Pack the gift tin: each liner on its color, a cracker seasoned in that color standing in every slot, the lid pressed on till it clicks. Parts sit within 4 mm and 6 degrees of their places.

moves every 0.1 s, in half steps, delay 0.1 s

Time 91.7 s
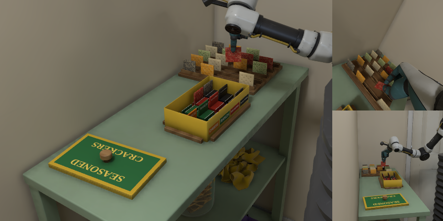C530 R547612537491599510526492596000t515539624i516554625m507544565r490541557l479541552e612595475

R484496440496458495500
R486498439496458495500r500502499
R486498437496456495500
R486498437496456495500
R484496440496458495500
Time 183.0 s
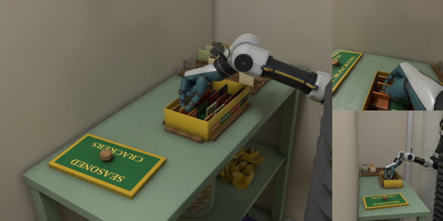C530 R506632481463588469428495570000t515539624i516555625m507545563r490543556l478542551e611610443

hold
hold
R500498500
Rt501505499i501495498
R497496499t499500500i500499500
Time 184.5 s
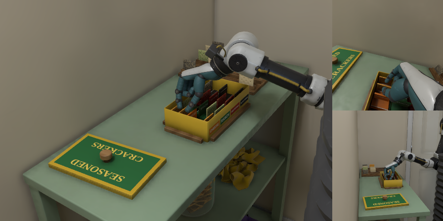C530 R505630481466590472428494569004t515533624i516561625m507544568r490541562l478539556e607611441

R535446567500524500500r500500502
R550470593500538500500m499500502r500500502
R558490611500546500500l500500502
R560498617500550500500m500501502r500499501
R558498618500552500500l501500501
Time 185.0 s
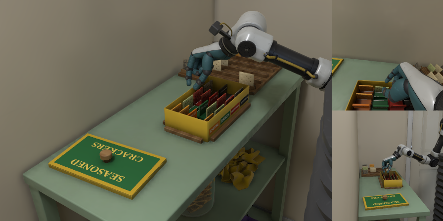C530 R513621498461590481446494584004t515533624i516561625m506543573r490541565l478539558e616606456

R557498616500552500500m500501501
R557498614500552500500
R557496616500552500500
R557498616500552500500
R557498616500550500500
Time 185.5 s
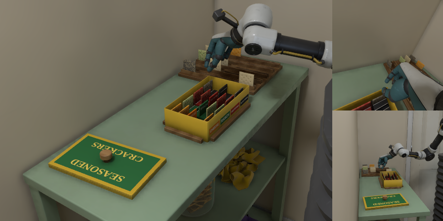C530 R527621527456590498485495599005t515533624i516561625m506544574r490540566l479539559e626596472

R558498618500552500500
R555496617500550500500
R555496617500552500500
R555496617500552500500
R555496615502552499500
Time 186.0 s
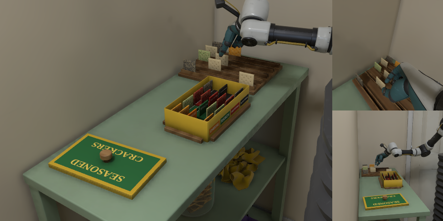C530 R541621556458590515526496596005t515533624i516561625m506544574r490540566l479539559e623589481

R555498617502552499500
R552502611502548499500
R550508606500540500500
R539520580500528500500
R523534545500516500500
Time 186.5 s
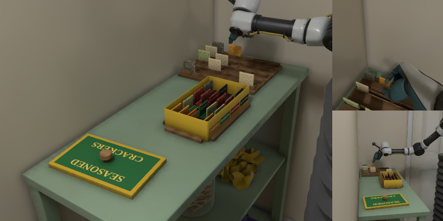C530 R553622582466589529559496580005t515533624i516561625m506544574r490540566l479539559e607584487

R506544513
R499540498
R498530494
hold
hold
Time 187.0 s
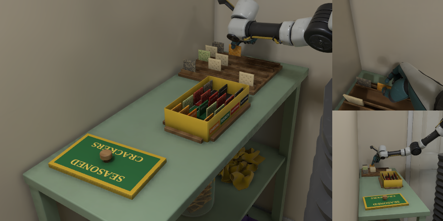C530 R558631591469590532567496574005t515533624i516561625m506544574r490540566l479539559e597583486

hold
hold
hold
R503496495
hold
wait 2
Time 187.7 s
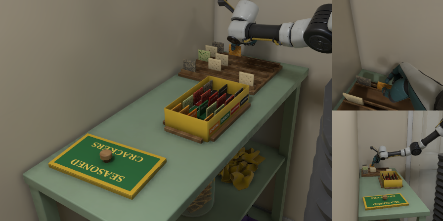C530 R558632591469589532567496574005t515533624i516561625m506544574r490540566l479539559e597583486

R501492496
R501490496501502497500
hold
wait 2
Rt500504500i500496500
hold
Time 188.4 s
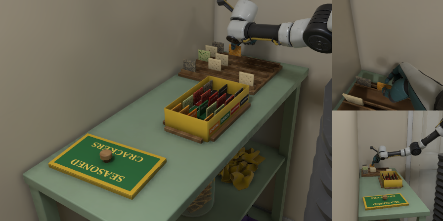C530 R558631591471590533568495574005t515533624i516561625m506544574r490540566l479539559e597583486

R499496496i500496500
Rt500504500i500496500
Ri500496500
Rt500503500i501495500
Rt500502499i500497499
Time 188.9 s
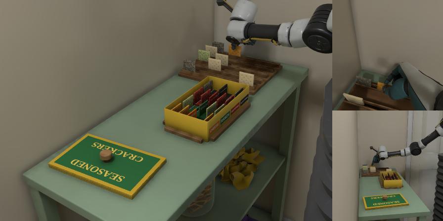C530 R557631591471590533568495574000t515537624i516556626m506544574r490540566l479539559e596583486

Rt501506498i501493497m500500498r500501499l500500499
Rt502511496i502490495m500500497r500500497l500500497
Rm500500497
R501492496t501511496i502490496m500500497r500500497
R501476496m500500497r500500497l501501498
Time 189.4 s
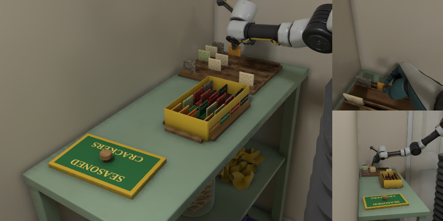C530 R557632591471590533568495574000t515538624i517554625m506544572r491540563l479539557e596583486

R503456495500498500500m500500497l501501498
R501430489501494502500t501510497m500500497r500500497l500501498
R497416478501486502500
R488420451499478503500m500500497r499500497l500500498
R481438428499468503500
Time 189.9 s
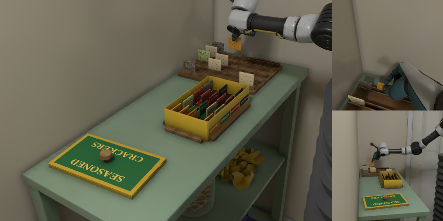C530 R557621589469589532565495576000t515539624i517554625m506544567r491540559l479541554e604582488

R471464406499462504500m500500497r500501498l500501498
R467482395499458504500
R464494390497458505500
R464496390497456505500m500501498r499501499l500500499
R462498390497456505500
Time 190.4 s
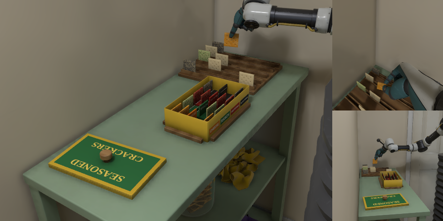C530 R550613568458588521540497592000t515539624i517554625m506544564r491541557l478542552e628578489

R461500389497456505500
R462500390497456505500r500502499
R460498391497456505500
R460498393498456507500
R460498391498456507500
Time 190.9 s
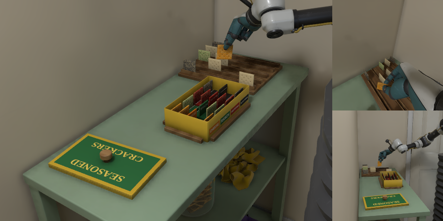C530 R541613542451587504506499600000t515539624i517554625m506545562r490543556l478541551e641569491

R460498393499456504500
R458498392499458504500
R458498392499458504500
R458498392497458505500
R459498394499456504500
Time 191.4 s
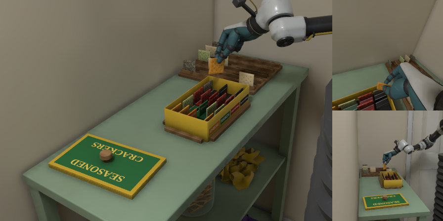C530 R532613516449585486471499596000t515539624i517554625m506545562r490543556l478541551e644576485

R459498394499456504500
R459498394500456506500
R458498392499458504500
R460502391499462504500
R460506393499466503500t502510497i501490497
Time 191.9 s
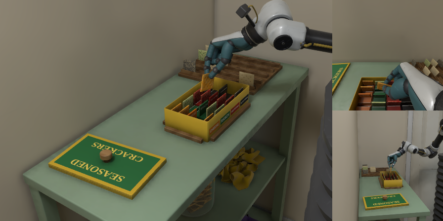C530 R523613490454583468440497580000t515539624i517554625m506545562r490543556l478541551e637595469

R469526420499476503500
R481548454
R494560483500496500500
R501554496
R502534499
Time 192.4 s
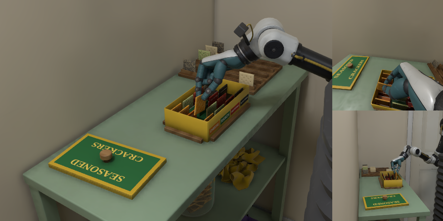C530 R517620473458582460428497569000t515539624i516554625m506545562r490543556l478541551e627607448

hold
hold
hold
hold
hold
R498498501
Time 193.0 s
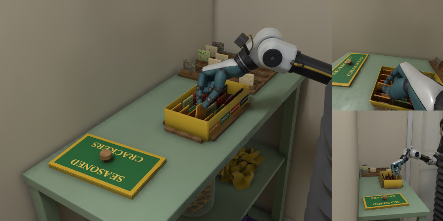C530 R517625473458582460427497569000t515539624i516554625m506545562r490543556l478541551e628608447

R496500501
hold
hold
hold
R495500497503500497500
R492504496505500496500
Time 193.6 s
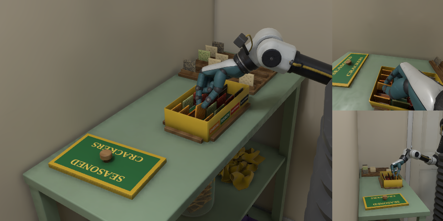C530 R517625474458582460427497569000t515539624i516554625m506545562r490543556l478541551e627608447

R492510494
R496516495
R499522498
R500526500501500497500
R500518500
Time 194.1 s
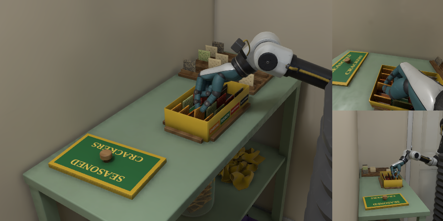C530 R516629473460583462427497569000t515539624i516554625m506545562r490543556l478541551e625609443

R500508500505500496500
R496504495514500491500
R490502489520502485500
R489502487
R495500491508500493500
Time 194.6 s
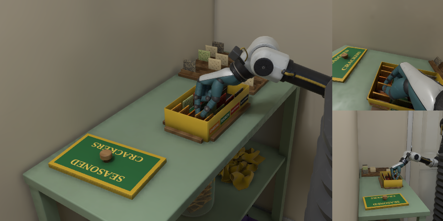C530 R516632473465588468427496568000t515539624i516554625m506545562r490543556l478541551e621611437

hold
hold
R500496500
Rt501505498i501495498
R499496496t500499500i500499500
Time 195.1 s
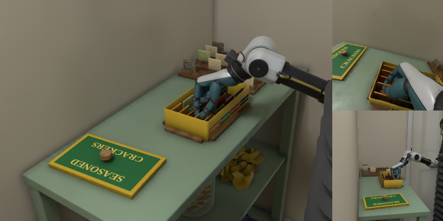C530 R516632473467590471427495568000t515539624i516554626m506545562r490543556l478541551e618612434

Rt500498500i500502500
Rt500496500i499504500
Rt500496500i499505500
hold
Ri500503500m500499505r500498504l500499501
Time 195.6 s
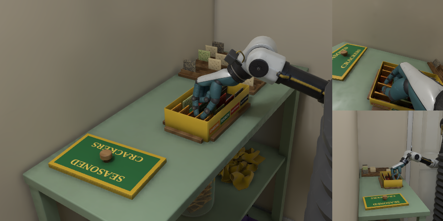C530 R515632473467590471427495568002t515535624i516558626m506545562r490543556l478541551e618612434

Rm500499504l501498505
R499488498m500499508r500498507l500499504
R499470498500502500500m500500505r500500504l500499503
R499450511500512500500m500500503r500500502l500500502
R501438534500528500500m500500502r500500502
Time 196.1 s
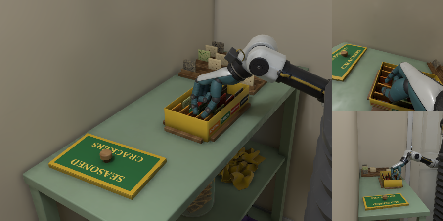C530 R516630473467590471427495569004t515533624i516561626m506544570r490541562l478540555e618612434

R503444560500546500500m500500502r500500502l501500502
R504466581500560500500m500500502r500500502
R503488592500566500500m500500502r500500502l500500502
R501496599500570500500m500500502l500500502
R501496599500570500500
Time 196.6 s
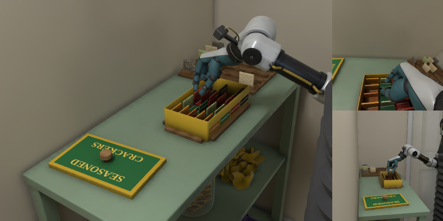C530 R516621488459590485457496590004t515533624i516561626m506544572r490541565l479539558e612611439

R501496599500572500500r500499501
R501498599502572499500
R499498599502572499500
R499498599502572499500
R499496599500574500500
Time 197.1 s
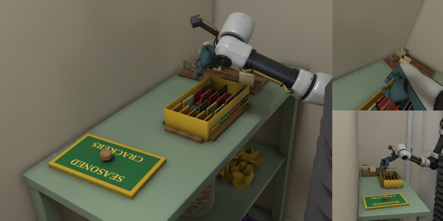C530 R516620513457590510513496599004t515533624i516561626m506544574r490540566l478539559e599609446

R498496597500572500500
R499496599500572500500
R500496595500568500500
R498494591500562500500
R500494582502552499500
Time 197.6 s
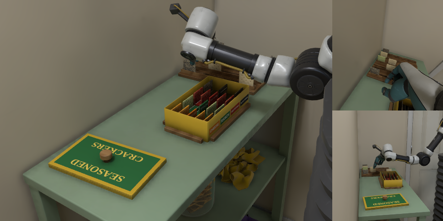C530 R516620538469590532566497575004t515533624i516561626m506544574r490540566l478539559e579598458

R501494567502536499500
R503496547500520500500
R503496522
R504496505
hold
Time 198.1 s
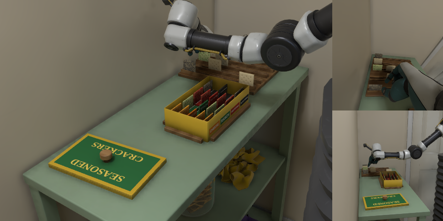C530 R517620553479590539584496554004t515533624i516561626m506544574r490540566l478539559e566584466

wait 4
R501496496
hold
hold
hold
B499499501
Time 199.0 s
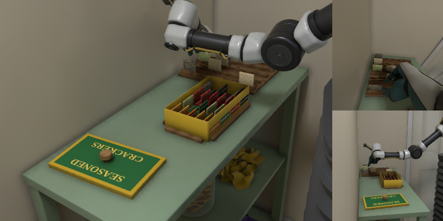C530 R517620553478590539584496554004t515533624i516561626m506544574r490540566l478539559e566585466

B497496504
B493490509
B488483514
R506496500500500500500 B484476520
B481471524
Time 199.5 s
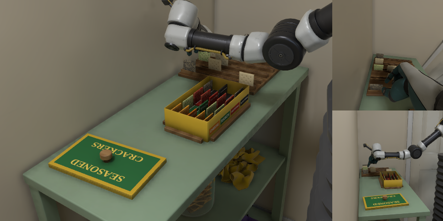C530 R516620553478590538582496557004t515533624i516561626m506544574r490540566l478539559e568585468

B478467528
B476464530
B475461532
B475461532
B475462532
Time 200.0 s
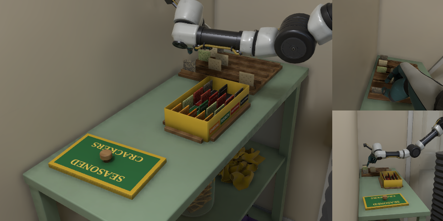C530 R516620557474590536576496565004t515533624i516561626m506544574r490540566l478539559e575585477

B476464531
B478466528
B480470525
B484476520
B487481516
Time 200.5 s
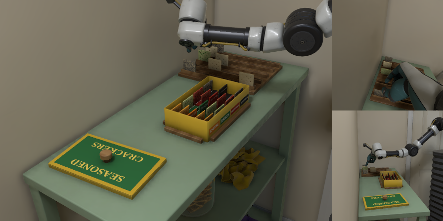C530 R516620561470590533570496572004t515533624i516561626m506544574r490540566l478539559e582585487

B491487511
hold
hold
hold
hold
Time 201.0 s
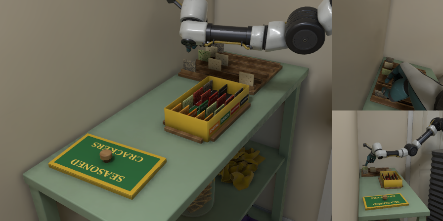C530 R515620561469590532567496574004t515533624i516561626m506544574r490540566l478539559e584585490

hold
hold
hold
hold
hold
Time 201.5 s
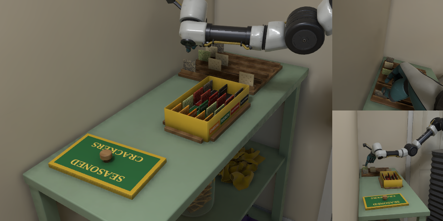C530 R515620562469590532567496574004t515533624i516561626m506544574r490540566l478539559e584585490

hold
hold
R497510497
R492526494
R492538494
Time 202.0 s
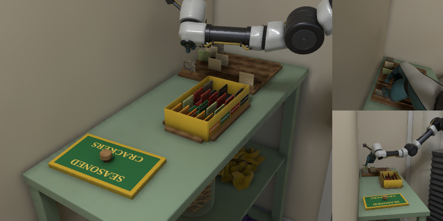C530 R515621561469590532567496574004t515533624i516561626m506544574r490540566l478539559e584585490

R496540495502500499500
R499536498
R501530497
R502518499
hold
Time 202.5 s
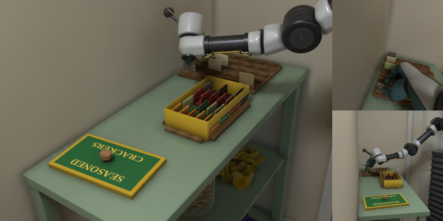C530 R513631561470590533567495574004t515533624i516561626m506544574r490540566l478539559e582583489

hold
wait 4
R506494498
hold
hold
hold
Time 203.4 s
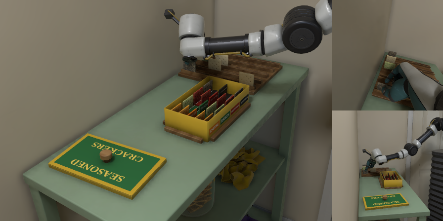C530 R514631561470590533567495574004t515533624i516561626m506544574r490540566l478539559e582583489

Rt500504500i500495500
hold
R501496496t500504500i501494500
Rt500504500i501494500
Rt500504500i501494500
Rt500501500i500497499
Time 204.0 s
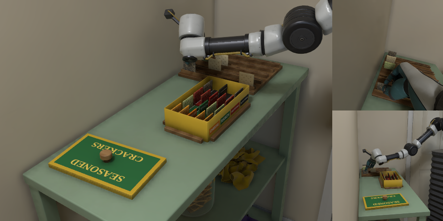C530 R514631561470590533567495574000t515537624i516556626m506544574r490540566l478539559e582583489

Rt500505498i501493497m500500499r500500498l501500499
Rt501511496i501491496m500500497r500500497l501500497
R501494497t501514495i501492496
R501476497i501494497m500500497r500500497
R501456497500496500500t501513496i501494497m500500497r500500497l500500498
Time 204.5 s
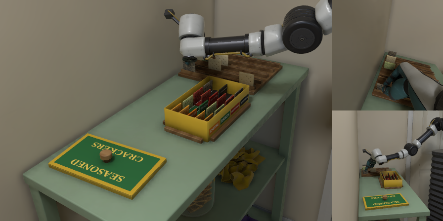C530 R514631561470590533567495574000t515536625i517551625m506544571r490540564l479539557e582583489

R504440494499486498500i501494497m500500497l501500498
R510436491501472497500t502513496i501494497m500500497r500500497l501501498
R511440484501464496500i501494497m500500497r500500497l500501498
R513448477501460496500
R513458468501458496500i501494497m500500497r500501497l500500498
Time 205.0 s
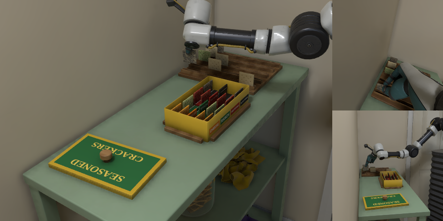C530 R514620559467590528555494583000t515536625i517551625m507544567r490540560l479540554e589589490

R517466461503458495500
R517476456503458495500i501494497m500501498l500501498
R518484454501458496500
R520490451501456496500i501494497m500501499r499501499
R520494451501458496500
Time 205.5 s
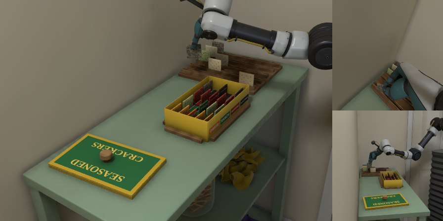C530 R517613550463591517523492597000t515536625i517551625m507545564r490541557l478541551e602597491

R520496451501458496500
R518496452501458496500i501494497r500502499
R518496452501458496500
R518496452501458496500
R518496452501458496500
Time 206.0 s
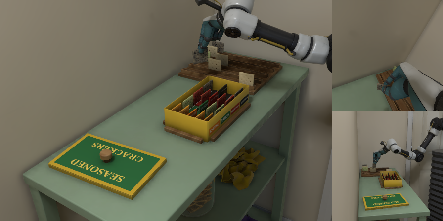C530 R522612539463593504488491599000t515536625i517551625m507545563r490543556l478542551e614602492

R518496452501456496500
R517496450501456496500
R518498452499458496500
R518496452499458496500
R517496450501458496500t503513495i501495497
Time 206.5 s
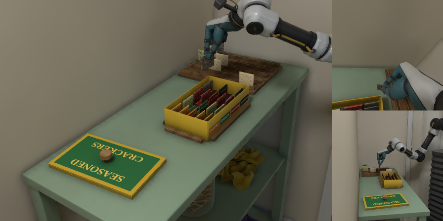C530 R526613527467594492455491589000t515536625i517551625m507545563r490543556l478541551e625604495

R517500448501458496500
R515508451501460496500
R511528463501470496500
R507548477499482498500
R503558489499492498500
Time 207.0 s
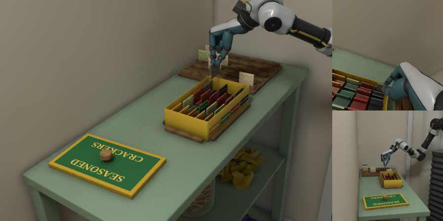C530 R530614516474595483428493569000t516536624i517551625m507545563r490543556l478541551e634603499

R501550496
R501530497
R501512497
hold
hold
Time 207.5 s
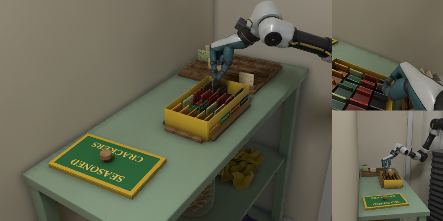C530 R531625515476595482426494567000t516536624i517551625m507545563r490543556l478541551e637605495

hold
hold
hold
R495496497
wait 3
R501502502496498499500
